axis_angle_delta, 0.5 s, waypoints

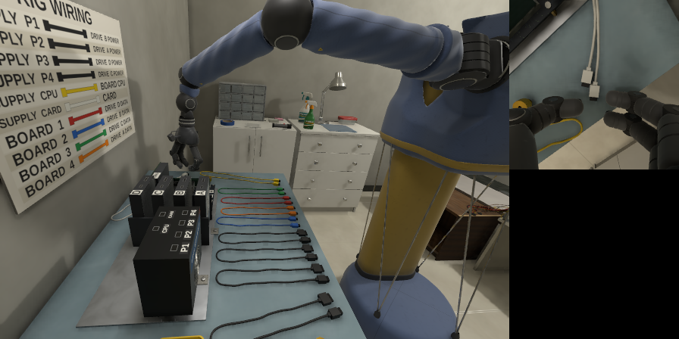R -88 -1095 832, 5 -3 -100, -65 -76 0, 27, tips 0 -25 159, 15 24 160, -15 24 160. Base. Camera 788 -901 1231, -91 9 -41, 7 100 7

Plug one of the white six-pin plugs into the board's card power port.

position: 1.4 -1.1 -2.8; gripper: 2.6; thumb: 0.0 0.0 0.0; index: 0.0 0.0 0.0; middle: 0.0 0.0 0.0
base: 0.0 0.0 0.0
